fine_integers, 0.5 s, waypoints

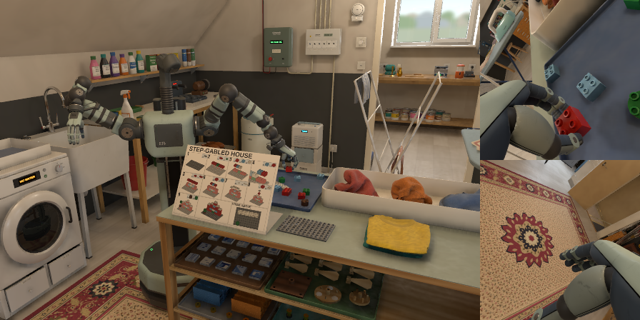R 435 -355 291, 0 0 -100, 100 0 0, 81, tips 13 -10 103, 18 89 104, 3 90 105, -11 90 102. L 310 609 58, -1 0 -100, -29 -96 0, 26, tips 13 -19 104, 20 -58 105, 5 -59 105, -8 -35 49. Base. Camera 2085 174 701, -94 10 -31, 11 99 -2
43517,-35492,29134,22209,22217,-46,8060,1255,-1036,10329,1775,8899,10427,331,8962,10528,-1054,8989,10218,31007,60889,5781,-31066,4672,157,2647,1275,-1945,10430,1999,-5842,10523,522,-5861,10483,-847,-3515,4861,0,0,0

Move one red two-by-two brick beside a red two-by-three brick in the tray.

43579,-35539,29075,22212,22218,-21,8060,1251,-1032,10330,1776,8897,10428,329,8961,10529,-1056,8988,10219,41233,57112,7160,-30053,9489,156,1187,1389,-3771,9949,1888,-4935,10305,535,-5028,10193,-846,-3555,4775,19,1,-5
